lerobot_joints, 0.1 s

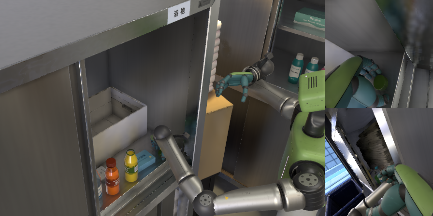R joints 90 39 -37 132 74 -70 110, 371 4 1424, 2 92 -40, 98 7 21, 77, tips 15 1 124, 21 93 125, 4 93 125, -12 94 122, -28 95 107. L joints 75 20 -63 72 84 -72 -23, 632 7 1051, 0 0 -100, -35 94 0, 51, tips 15 -14 124, 21 -80 126, 4 -81 125, -12 -81 121, -28 -85 109. Camera 312 1168 2151, 22 -79 -58, -95 -30 3
{"right_j1.pos": 90.1, "right_j2.pos": 39.2, "right_j3.pos": -36.5, "right_j4.pos": 131.5, "right_j5.pos": 73.5, "right_j6.pos": -70.3, "right_j7.pos": 109.7, "right_grip.pos": 81, "right_thumb_x.pos": 15.0, "right_thumb_y.pos": 0.7, "right_thumb_z.pos": 124.4, "right_index_x.pos": 21.0, "right_index_y.pos": 92.8, "right_index_z.pos": 125.2, "right_middle_x.pos": 4.0, "right_middle_y.pos": 93.5, "right_middle_z.pos": 125.3, "right_ring_x.pos": -12.4, "right_ring_y.pos": 94.1, "right_ring_z.pos": 121.6, "right_little_x.pos": -28.1, "right_little_y.pos": 94.5, "right_little_z.pos": 106.8, "left_j1.pos": 75.1, "left_j2.pos": 19.8, "left_j3.pos": -62.7, "left_j4.pos": 72.5, "left_j5.pos": 83.5, "left_j6.pos": -72.1, "left_j7.pos": -23.2, "left_grip.pos": 54, "left_thumb_x.pos": 14.9, "left_thumb_y.pos": -13.9, "left_thumb_z.pos": 124.3, "left_index_x.pos": 20.9, "left_index_y.pos": -80.0, "left_index_z.pos": 125.6, "left_middle_x.pos": 4.2, "left_middle_y.pos": -80.7, "left_middle_z.pos": 125.3, "left_ring_x.pos": -12.2, "left_ring_y.pos": -81.3, "left_ring_z.pos": 121.4, "left_little_x.pos": -27.6, "left_little_y.pos": -84.7, "left_little_z.pos": 109.2}

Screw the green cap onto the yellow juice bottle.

{"right_j1.pos": 90.1, "right_j2.pos": 39.2, "right_j3.pos": -36.5, "right_j4.pos": 131.5, "right_j5.pos": 73.5, "right_j6.pos": -70.3, "right_j7.pos": 109.7, "right_grip.pos": 81, "right_thumb_x.pos": 15.1, "right_thumb_y.pos": 0.3, "right_thumb_z.pos": 124.4, "right_index_x.pos": 21.0, "right_index_y.pos": 93.0, "right_index_z.pos": 125.2, "right_middle_x.pos": 4.0, "right_middle_y.pos": 94.1, "right_middle_z.pos": 125.3, "right_ring_x.pos": -12.6, "right_ring_y.pos": 94.7, "right_ring_z.pos": 121.6, "right_little_x.pos": -28.1, "right_little_y.pos": 95.3, "right_little_z.pos": 106.2, "left_j1.pos": 75.1, "left_j2.pos": 19.8, "left_j3.pos": -62.7, "left_j4.pos": 72.5, "left_j5.pos": 83.5, "left_j6.pos": -72.1, "left_j7.pos": -23.2, "left_grip.pos": 45, "left_thumb_x.pos": 15.0, "left_thumb_y.pos": -17.6, "left_thumb_z.pos": 124.4, "left_index_x.pos": 21.0, "left_index_y.pos": -75.0, "left_index_z.pos": 125.6, "left_middle_x.pos": 4.2, "left_middle_y.pos": -76.4, "left_middle_z.pos": 125.3, "left_ring_x.pos": -12.2, "left_ring_y.pos": -77.0, "left_ring_z.pos": 121.4, "left_little_x.pos": -27.6, "left_little_y.pos": -80.5, "left_little_z.pos": 109.4}
